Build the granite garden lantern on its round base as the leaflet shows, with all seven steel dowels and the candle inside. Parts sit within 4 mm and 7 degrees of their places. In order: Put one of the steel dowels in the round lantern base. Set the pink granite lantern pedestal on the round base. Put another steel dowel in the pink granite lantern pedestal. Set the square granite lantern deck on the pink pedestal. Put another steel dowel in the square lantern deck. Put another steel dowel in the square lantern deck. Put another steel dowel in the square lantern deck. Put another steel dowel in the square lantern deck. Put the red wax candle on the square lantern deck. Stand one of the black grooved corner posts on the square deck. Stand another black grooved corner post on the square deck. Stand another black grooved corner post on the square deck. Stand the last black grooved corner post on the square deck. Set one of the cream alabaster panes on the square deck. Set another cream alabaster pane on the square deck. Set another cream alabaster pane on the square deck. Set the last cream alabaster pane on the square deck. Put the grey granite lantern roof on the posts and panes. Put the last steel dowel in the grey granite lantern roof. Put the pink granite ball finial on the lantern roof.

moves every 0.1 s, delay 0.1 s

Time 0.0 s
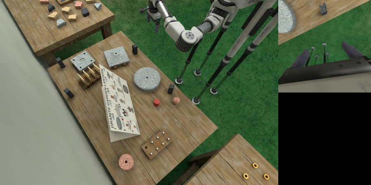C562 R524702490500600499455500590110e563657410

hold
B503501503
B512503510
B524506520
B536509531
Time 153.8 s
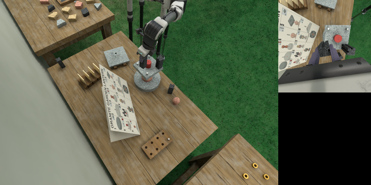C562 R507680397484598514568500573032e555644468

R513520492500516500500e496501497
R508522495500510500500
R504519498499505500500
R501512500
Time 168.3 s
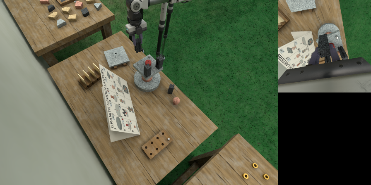C562 R504681429510598482587501549032e575635491

R541515496500489500500e516510521
R524522498500493500500e511511512
R510520499e505509504
R501513500e502505500
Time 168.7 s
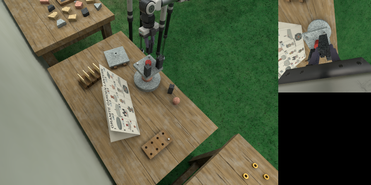C562 R518686428512598483580500560032e579639497

R500507500
R500502500
R500501500
hold
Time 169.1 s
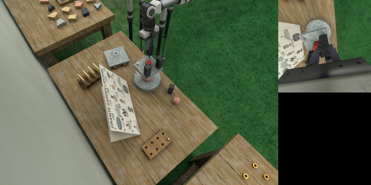C562 R518690428512598483580500560032e580640497

R500500500
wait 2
R500500501
R500502501
R500504501
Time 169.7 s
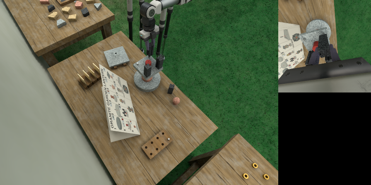C562 R518690428512598483580500560032e580640497

R500505501501499500500
R499505501
R499505501
R500505500
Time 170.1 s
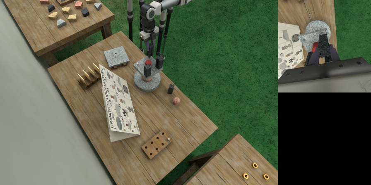C562 R518692428513598484580500561032e580641496

R500505500
R500505500
R500505500
R500505500
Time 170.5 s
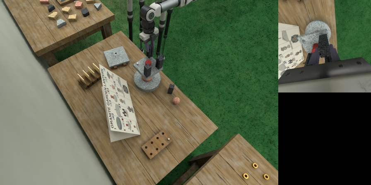C562 R518695428512598484580500561032e580642496

R500505500
R500505500
R500505500
R500505500
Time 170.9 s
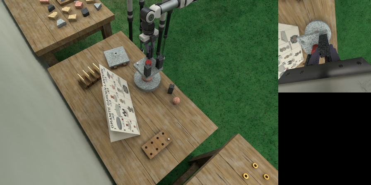C562 R518697428513598484580500561032e580644496

R500505500
R500504500
hold
hold
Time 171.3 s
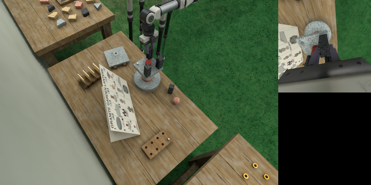C562 R518698428513598484580500561032e580644496

R500500500
hold
hold
hold
R500499500
hold
hold
hold
R500500500500500500520
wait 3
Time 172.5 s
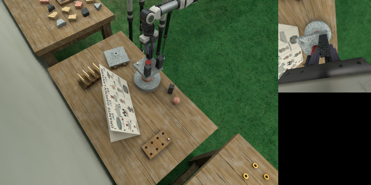C562 R518698428513598484580500561032e580644496

hold
hold
R500498500
R500490500
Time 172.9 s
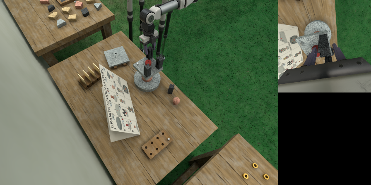C562 R518698428513598484580500561052e580644496

R502480499500499500500
R508469493500497501500
R516465484501493502500e496484501
R526473473502489504500
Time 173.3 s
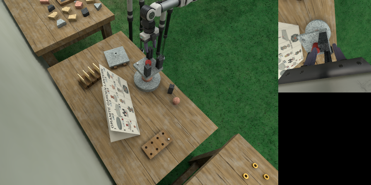C562 R520689426512598484578500563052e580640496

R533487465503485504500
R537502460503483505500e495506488
R537511459503483504500e493508485
R537521461503484504500e493513484
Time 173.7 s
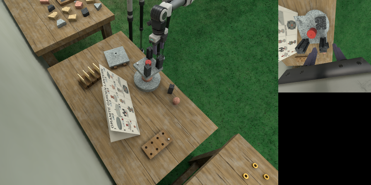C562 R533685413508599491563502577052e577641492

R534528464502485504500e493518483
R532534466502486504500e493521483
R530538468502487503500e491521482
R528542470502487503500
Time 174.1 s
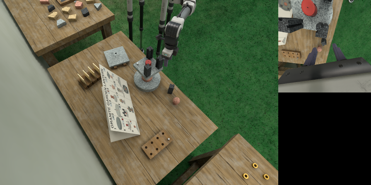C562 R546696398504600496546501589052e574649485

R526544471501488503500
R522548475501490502500
R517551481501492501500
R510553488500495501500e493524490
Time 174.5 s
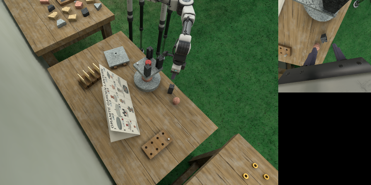C562 R556714388500600500532500595052e569660477

R505549494
R502538498
R500525499
R499513499
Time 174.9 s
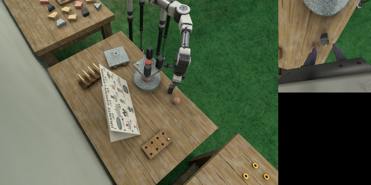C562 R558731386499600500529500596052e568667476

R499506500
R500503500
hold
R500501500
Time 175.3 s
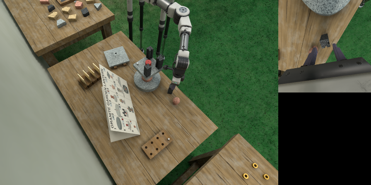C562 R558734386500600499529501596052e568668476

hold
hold
R500501500
R498506501501500500500
R496512503502500499500
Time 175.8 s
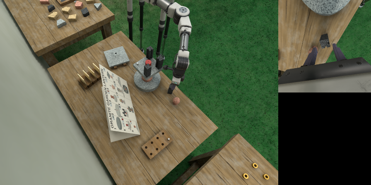C562 R558734386500600499529501596052e568668476

R496518503502499499500
R498521502
R500518500
R500513500
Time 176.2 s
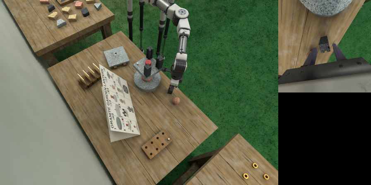C562 R557742387501600502528498596052e566672476

R500508500
R500505500
R500502500
R500502500
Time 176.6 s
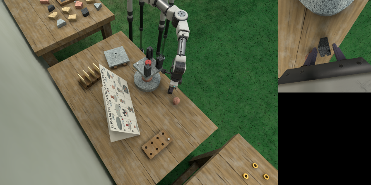C562 R557745387501600502528498596052e566674475

hold
hold
hold
R500500500500500500460
R500500500500500500460
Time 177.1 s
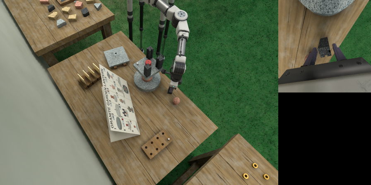C562 R557745387501600502528498596052e566674475

R500500500500500500460
R500500500500500500460
R500500500500500500468
hold
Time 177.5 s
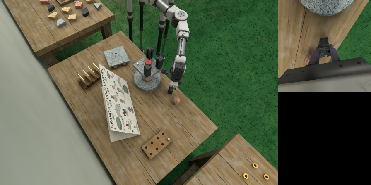C562 R557745387501600502528498596032e566674475

R500498500
R500490500e501492499
R500479500e502487499
R500464500500501500500e503481500
R499454501e504477502
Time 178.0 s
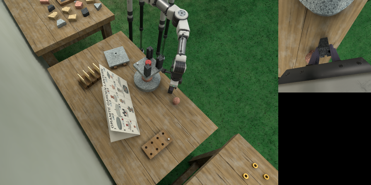C562 R557740387501600502528498596032e567670476

R496447502500502500500e505472502
R491445504500502500500e503471502
R486446507500504500500e503473503
R483446508500505500500e502475503
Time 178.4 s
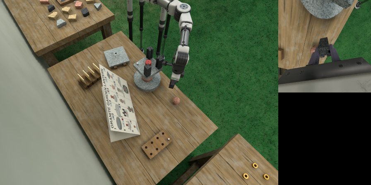C562 R555719388501600501531498595032e568659477

R481447509500506501500e501474504
R479449510500507501500e499474502
R478448510500507500500e497475501
R478448510500507500500e495474500
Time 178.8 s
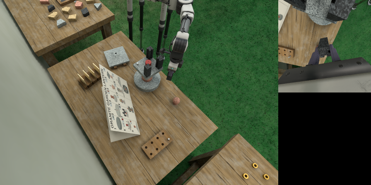C562 R547699391500600501539499592032e569649479

R479448509500506500500e493474500
R479449510500506500500e492474500
R478449510500507500500e490475498
R476451511500508500500e490475500
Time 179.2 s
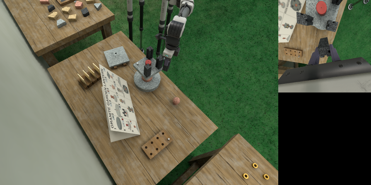C562 R538678395501600501547499588032e566638479

R470456513500509501500e490477500
R464464517500511500500e491482500
R457480520500513500500e494490499
R454498522500514500500e497499497
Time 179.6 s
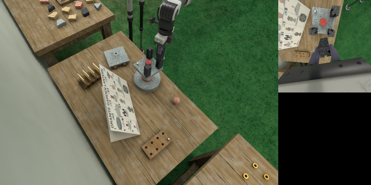C562 R526662401501600500559499581032e562631479

R454515521500514501500e500507496
R457526520500513501500e501512495
R461535518500512501500e501517493
R465540516500511500500e501518493
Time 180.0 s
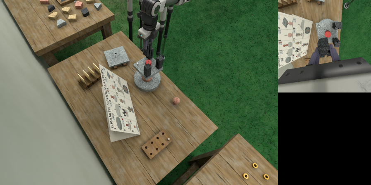C562 R508668409500600500573500569032e563635477

R473542512500508500500e502520494
R482541509500505501500e502519495
R491534505501503501500e503518497
R497523502e503512499
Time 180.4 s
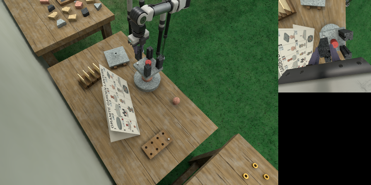C562 R498685414500600500579500561032e564643475

R499512500e501506499
R500505500
R500502500
R500501500
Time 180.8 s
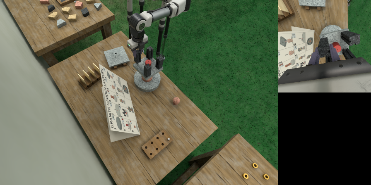C562 R498690414500600501580500560032e564645475

hold
hold
hold
R500500500
R500502500
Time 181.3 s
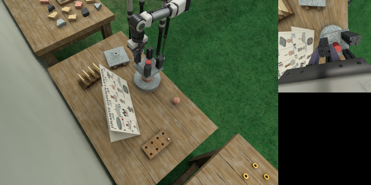C562 R498690414500600501580500560032e564645475

R500504499500499499500
R500505499
R500505499
R500505500
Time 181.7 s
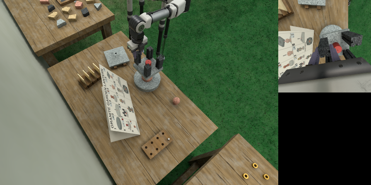C562 R498692414501600501579499561032e564646474

R501505500
R501505500
R500505500
R500505500
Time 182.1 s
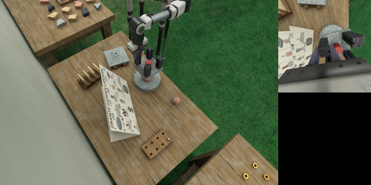C562 R498695413501600501579499561032e564647474

R500505500
R500505500
R500505500
R500505500
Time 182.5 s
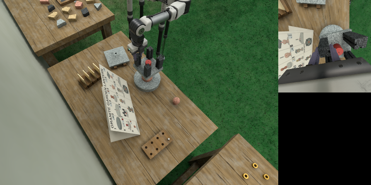C562 R498697413501600501579499561032e564648474

R500504500
R500504500
R500504500
hold
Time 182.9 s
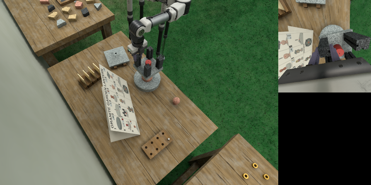C562 R498698413501600501579499561032e564649474

R500500500
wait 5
R500500500500500500515
hold
hold
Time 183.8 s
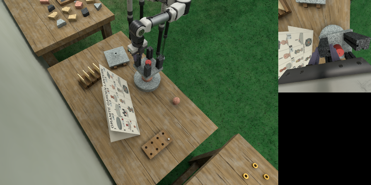C562 R498698413501600501579499561034e564649474

hold
R500499500
R500490500
R498480500
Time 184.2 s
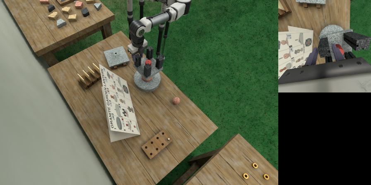C562 R498698414501600501579499561047e564649474

R491468500
R481463499500499500500e484479491
R465470497e474479484
R452482496500498500500
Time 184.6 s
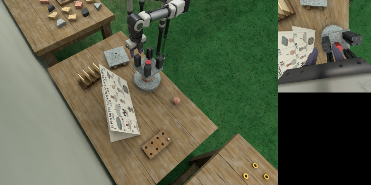C562 R493685413501600500579499561047e558642471

R445493495500498500500
R444498494500498500500e460496476
R444503494500498500500e459498478
R444506495500498500500e456499479
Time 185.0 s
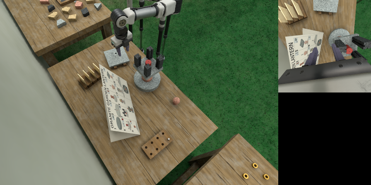C562 R471683411501600501577499563047e542640461

R444510495499498500500e456503481
R445513495499498501500e456505483
R447518495500498501500e456508485
R448521495500498501500e455509487
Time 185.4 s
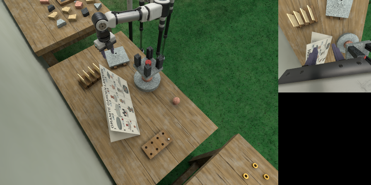C562 R449687409501600500576499565047e524642454

R449524495500498500500e456512490
R450527495499498500500e456514492
R451529495e455515494
R453531495499498501500e456517496
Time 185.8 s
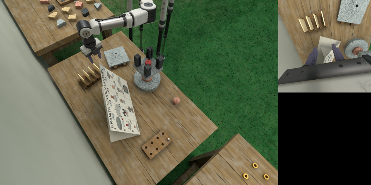C562 R429697407501600500574499567047e506647450

R453531495e455517499
R454532495500498501500e454519502
R456535496e452520504
R461540496500498500500e455521507
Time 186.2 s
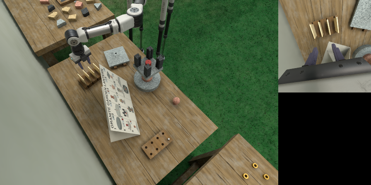C562 R410709406500600501572500569047e487654451

R471543497
R482543497
R492536498
R497525499
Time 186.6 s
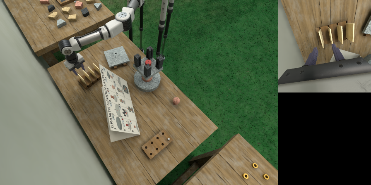C562 R400726405501600501571499570047e475663453

R499513500
R501506500
R501503500
hold
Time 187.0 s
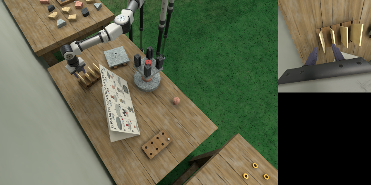C562 R399731405500600500571500570047e476665453

hold
hold
R496506499499500500481
R493513499499501500500
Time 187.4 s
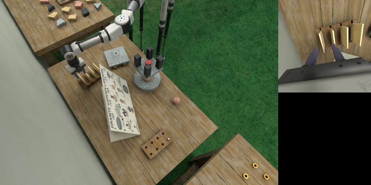C562 R399732404500600500571500570047e475666453

R493521499
R496523499499501500500
R498520500
R499514500
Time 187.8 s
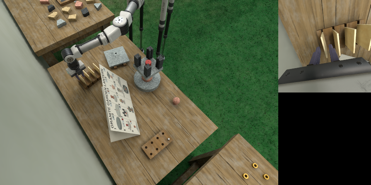C562 R397741404500600499572500569028e472670455

R500508499
R500505499
R500503500
R500502500
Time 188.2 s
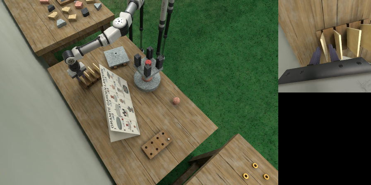C562 R397743404500600499572501569028e471672455

hold
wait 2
R500500500500500500472
Re499496500
hold
